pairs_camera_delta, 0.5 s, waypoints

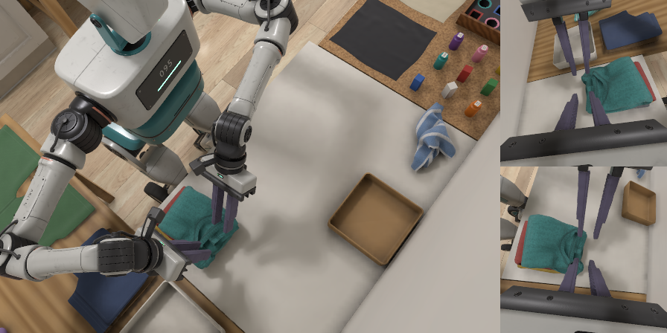R -117 199 941, 48 14 87, 74 46 -49, 24. L -66 135 957, -12 82 57, -74 -45 49, 28. Base. Camera 1065, -10 -35 -93

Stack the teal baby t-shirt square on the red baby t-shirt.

R: position x=-22 y=-35 z=-32 rotation rx=+2.9 ry=-4.0 rz=+0.7 grip=+6 | L: position x=-22 y=-37 z=-32 rotation rx=+3.0 ry=-4.1 rz=+0.7 | base forward=+0 left=+0 turn_left=+0.0
